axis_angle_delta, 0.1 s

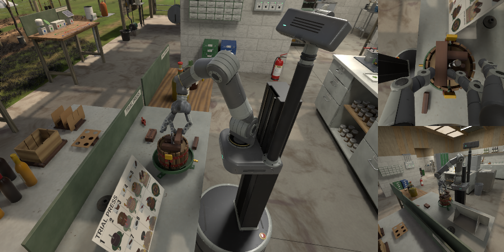R 395 -79 1024, 8 47 -88, 98 -17 0, 24, tips 0 -25 175, 30 95 176, 0 22 177, -30 95 176. Base. Camera 370 878 1790, -2 -79 -61, -100 2 1

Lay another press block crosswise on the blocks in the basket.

position: 0.3 -0.1 -0.7; rotation: 0.31 -0.67 -0.67 0.2; gripper: 0.9; thumb: 0.0 2.0 -0.8; index: 0.0 0.0 0.0; middle: 0.0 -2.9 -1.3; ring: 0.0 0.0 0.0
base: 0.0 0.0 0.0
